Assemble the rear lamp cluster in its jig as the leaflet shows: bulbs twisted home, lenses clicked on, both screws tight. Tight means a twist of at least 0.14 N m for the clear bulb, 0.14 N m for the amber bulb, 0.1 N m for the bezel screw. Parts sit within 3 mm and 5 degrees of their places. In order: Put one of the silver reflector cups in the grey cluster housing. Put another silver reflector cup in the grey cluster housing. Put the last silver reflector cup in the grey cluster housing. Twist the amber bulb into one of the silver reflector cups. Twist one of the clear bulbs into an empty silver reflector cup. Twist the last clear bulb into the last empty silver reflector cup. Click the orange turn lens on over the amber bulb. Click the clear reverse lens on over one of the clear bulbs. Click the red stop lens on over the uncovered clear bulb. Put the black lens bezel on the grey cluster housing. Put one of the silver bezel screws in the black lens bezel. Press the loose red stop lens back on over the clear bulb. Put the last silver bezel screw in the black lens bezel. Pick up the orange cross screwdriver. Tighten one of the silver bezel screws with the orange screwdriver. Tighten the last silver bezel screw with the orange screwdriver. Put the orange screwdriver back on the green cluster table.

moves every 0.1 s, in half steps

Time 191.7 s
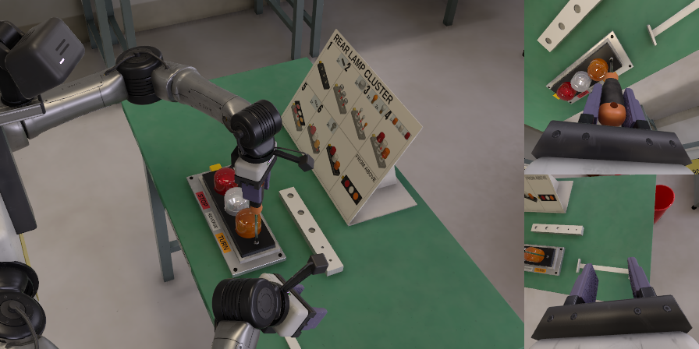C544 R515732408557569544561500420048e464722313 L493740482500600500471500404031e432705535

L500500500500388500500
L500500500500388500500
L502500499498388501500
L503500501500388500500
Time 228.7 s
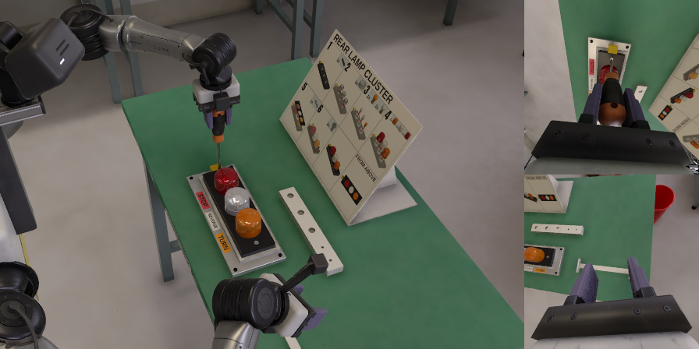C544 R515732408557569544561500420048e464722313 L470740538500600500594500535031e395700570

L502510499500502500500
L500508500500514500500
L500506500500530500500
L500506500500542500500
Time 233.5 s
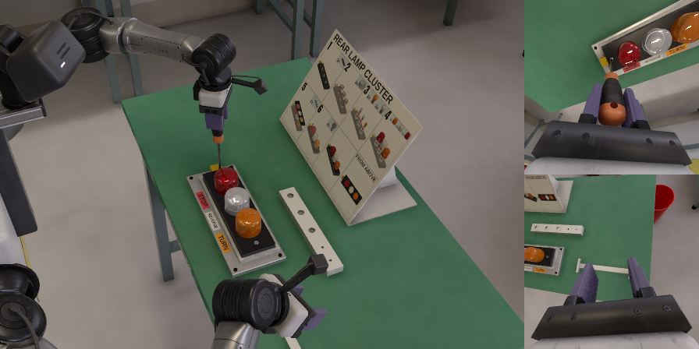C544 R515732408557569544561500420048e464723313 L470740538500600500490500400031e395702570

L500498500500388500500
L500500500500388500500
L502500499500388500500
L502500499500388500500
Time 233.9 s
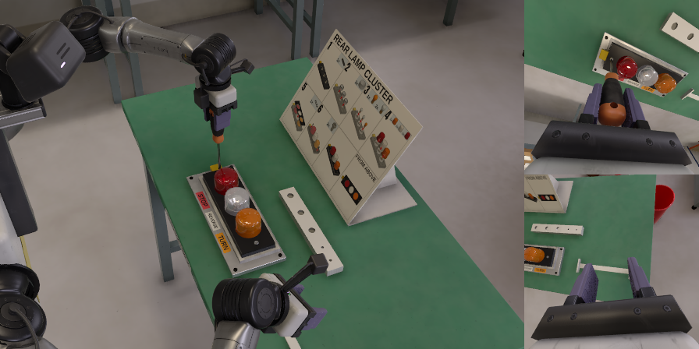C544 R515732408557569544561500420048e464723313 L470740538500600500566500425031e395702570

L503498501500388500500
L501498502500388500500e498490501
L500500500500392500500
L500500500500408500500
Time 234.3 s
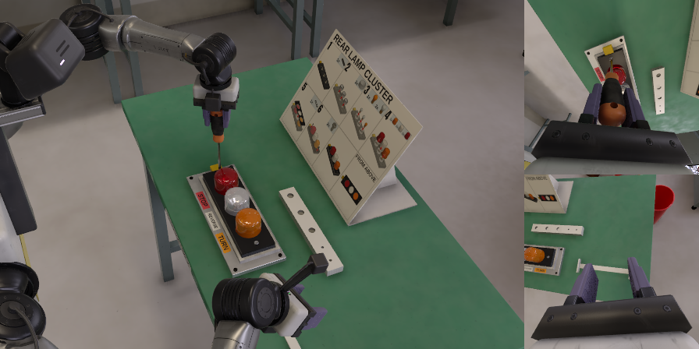C544 R515732408557569544561500420048e464722313 L470740538500600500600500496031e395700570

L500500500500430500500
L500498500500454500500
L500500500500474500500
L500500500500488500500
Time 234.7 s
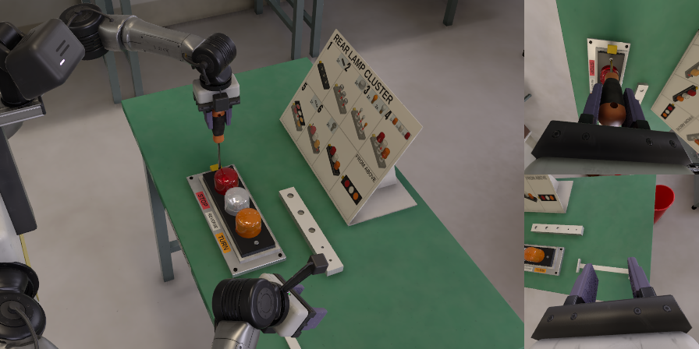C544 R515732408557569544561500420048e464722313 L470740538500600500594500533031e395700570

hold
L500498500500498500500
hold
hold
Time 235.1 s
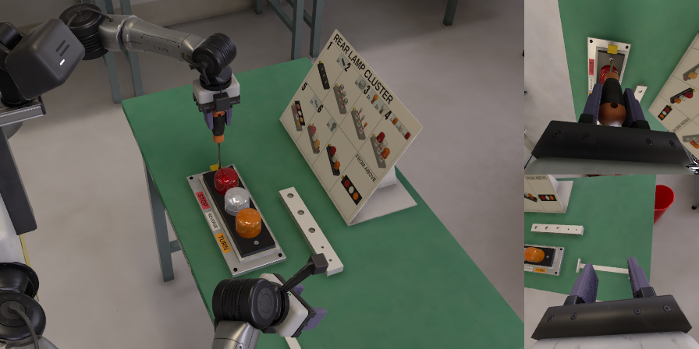C544 R515732408557569544561500420048e464722313 L470740538500600500594500535031e395700570

hold
L500506500
L502510499500502500500
L502508499500514500500
L502506499500530500500
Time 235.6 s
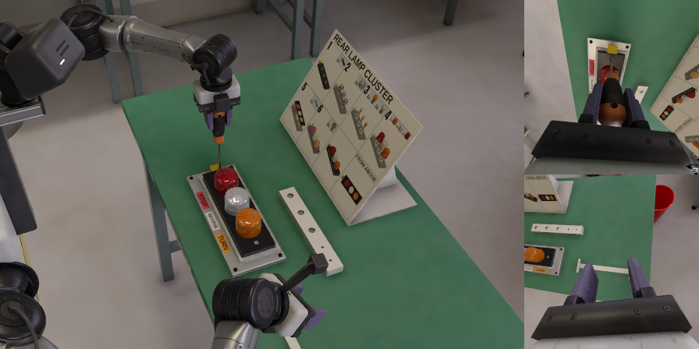C544 R515732408557569544561500420048e464722313 L471740538499600500595500532031e396700569

L500506500500542500500
L499506498499552498500
L499504498499566498500e498498501
L500504500500578500500
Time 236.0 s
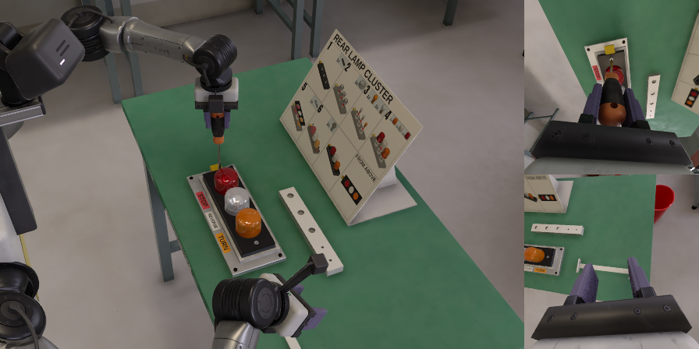C544 R515732408557569544561500420048e464722313 L470741538500600500600500495031e396701570

L500504500500594500500
L498504501499608498500
L498504501499616498500
L498504501500616500500
